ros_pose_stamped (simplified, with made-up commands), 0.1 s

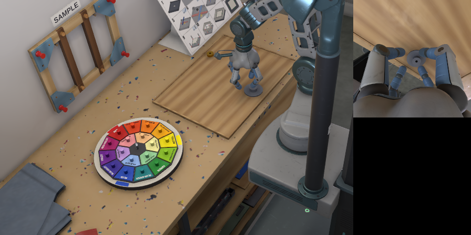R 381 -189 83, 0 0 -100, -13 -99 0, 53, tips 0 -36 157, 36 0 157, 0 36 157, -36 0 157. Base. Camera -376 1017 1388, 48 -50 -72, -80 -58 -13
pose: {position: {x: 0.3813, y: -0.1888, z: 0.0828}, orientation: {x: -0.998, y: 0.064, z: -0.002, w: 0.001}}
gripper: {position: 0.0533}
thumb: {thumb_x: 0.0000, thumb_y: -0.0364, thumb_z: 0.1573}
index: {index_x: 0.0361, index_y: 0.0000, index_z: 0.1571}
middle: {middle_x: 0.0000, middle_y: 0.0359, middle_z: 0.1573}
ring: {ring_x: -0.0358, ring_y: 0.0000, ring_z: 0.1572}
base: {forward: 0.0000, left: 0.0000, turn_left: 0.000}

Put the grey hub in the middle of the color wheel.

pose: {position: {x: 0.3682, y: -0.2166, z: 0.0677}, orientation: {x: -0.998, y: 0.065, z: -0.001, w: -0.002}}
gripper: {position: 0.0543}
thumb: {thumb_x: 0.0000, thumb_y: -0.0365, thumb_z: 0.1573}
index: {index_x: 0.0358, index_y: 0.0000, index_z: 0.1570}
middle: {middle_x: 0.0000, middle_y: 0.0367, middle_z: 0.1571}
ring: {ring_x: -0.0354, ring_y: 0.0000, ring_z: 0.1570}
base: {forward: 0.0001, left: 0.0000, turn_left: 0.000}
